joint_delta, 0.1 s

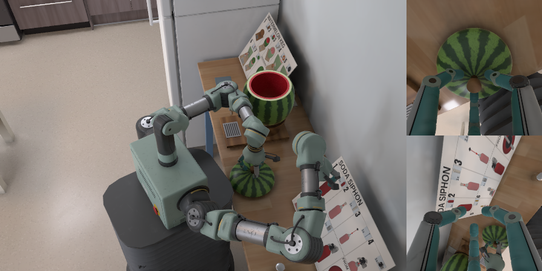R joints 142 58 -102 110 -121 132 33, 417 -343 1111, 32 -12 -94, -80 50 -34, 34, tips 0 -26 147, 21 12 146, -22 12 146. L joints 90 7 -79 112 -130 124 -50, 366 -39 867, 0 0 -100, -36 -93 0, 45, tips 0 30 146, 26 -15 147, -26 -15 147. Torso joints 226. Base. Camera -277 -841 2286, 30 57 -76, 87 -49 -3

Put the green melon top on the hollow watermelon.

R498498499497500499499501t500500500i500500500m500500500 L499501500497501499497495t500497500i496502500m504502500 B500500500
